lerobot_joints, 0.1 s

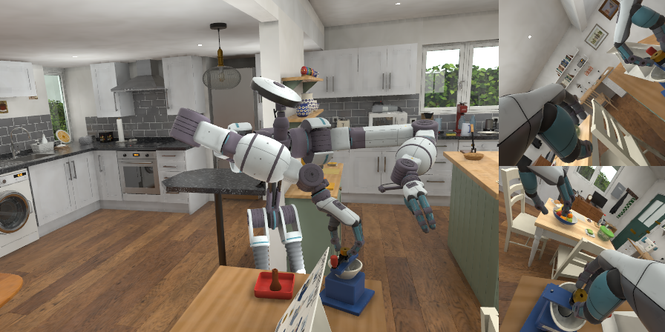R joints 135 30 -122 108 -108 37 -128, 722 25 181, 1 0 -100, 80 61 1, 27, tips 21 34 153, 34 81 154, 9 81 154. L joints 125 73 -113 123 16 -37 62, 744 299 229, 57 7 -82, -75 44 -49, 45, tips 22 -25 153, 34 -91 154, 9 -91 155. Torso joints 483. Base. Camera 1728 -460 691, -96 18 -20, 19 98 -5
{"right_j1.pos": 135.3, "right_j2.pos": 30.3, "right_j3.pos": -122.3, "right_j4.pos": 107.7, "right_j5.pos": -108.3, "right_j6.pos": 37.2, "right_j7.pos": -127.6, "right_grip.pos": 23, "right_thumb_x.pos": 21.3, "right_thumb_y.pos": 34.1, "right_thumb_z.pos": 153.2, "right_index_x.pos": 34.0, "right_index_y.pos": 81.4, "right_index_z.pos": 154.4, "right_middle_x.pos": 9.4, "right_middle_y.pos": 81.5, "right_middle_z.pos": 154.4, "left_j1.pos": 124.9, "left_j2.pos": 72.8, "left_j3.pos": -113.4, "left_j4.pos": 123.0, "left_j5.pos": 16.4, "left_j6.pos": -36.6, "left_j7.pos": 62.0, "left_grip.pos": 38, "left_thumb_x.pos": 21.6, "left_thumb_y.pos": -25.1, "left_thumb_z.pos": 153.2, "left_index_x.pos": 33.7, "left_index_y.pos": -90.6, "left_index_z.pos": 154.4, "left_middle_x.pos": 9.5, "left_middle_y.pos": -90.6, "left_middle_z.pos": 154.5, "t1.pos": 483.1, "forward.pos": 0.0, "left.pos": 0.0, "turn_left.pos": 0.0}

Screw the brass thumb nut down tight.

{"right_j1.pos": 135.3, "right_j2.pos": 30.2, "right_j3.pos": -122.2, "right_j4.pos": 107.8, "right_j5.pos": -109.0, "right_j6.pos": 37.7, "right_j7.pos": -126.3, "right_grip.pos": 21, "right_thumb_x.pos": 21.3, "right_thumb_y.pos": 37.6, "right_thumb_z.pos": 153.2, "right_index_x.pos": 33.0, "right_index_y.pos": 81.5, "right_index_z.pos": 153.9, "right_middle_x.pos": 8.9, "right_middle_y.pos": 80.7, "right_middle_z.pos": 153.9, "left_j1.pos": 124.9, "left_j2.pos": 72.8, "left_j3.pos": -113.4, "left_j4.pos": 122.9, "left_j5.pos": 16.4, "left_j6.pos": -36.6, "left_j7.pos": 62.0, "left_grip.pos": 38, "left_thumb_x.pos": 21.7, "left_thumb_y.pos": -24.9, "left_thumb_z.pos": 153.2, "left_index_x.pos": 33.7, "left_index_y.pos": -90.6, "left_index_z.pos": 154.4, "left_middle_x.pos": 9.5, "left_middle_y.pos": -90.5, "left_middle_z.pos": 154.5, "t1.pos": 483.1, "forward.pos": -0.1, "left.pos": -0.1, "turn_left.pos": 0.0}
